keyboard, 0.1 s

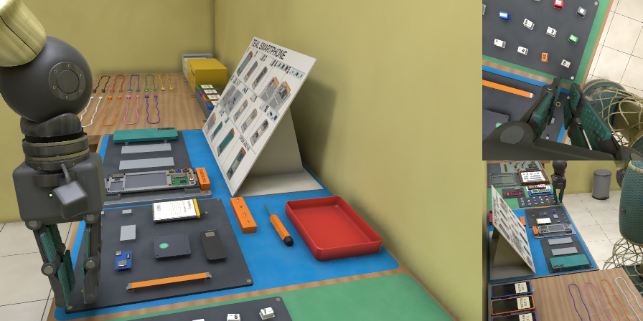R -187 309 359, 4 99 -13, -97 1 -23, 16. Camera 359, 1 39 92, 100 -2 0

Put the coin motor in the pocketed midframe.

> a1 f6 w2
